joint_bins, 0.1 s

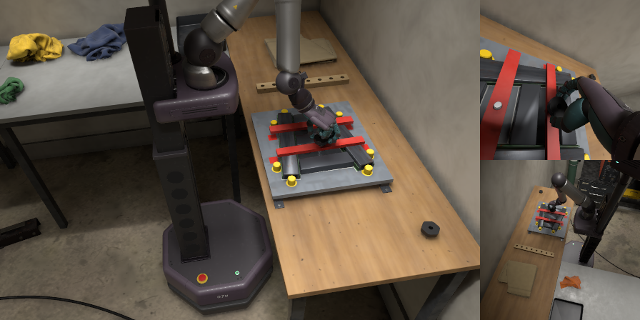R joints -10 49 -36 134 154 38 -135, 406 -143 954, 0 1 -100, 90 -43 0, 43, tips 15 19 124, 24 76 125, 6 77 125, -10 43 56, -22 42 51. Torso joints 829. Base. Camera 48 -1070 1804, 6 71 -70, 99 -14 -6

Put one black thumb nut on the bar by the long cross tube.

128 128 128 128 128 128 128 74 128 128 128 128 128 128 128 128 128 128 128 128 128 128 128 128 128 128 128
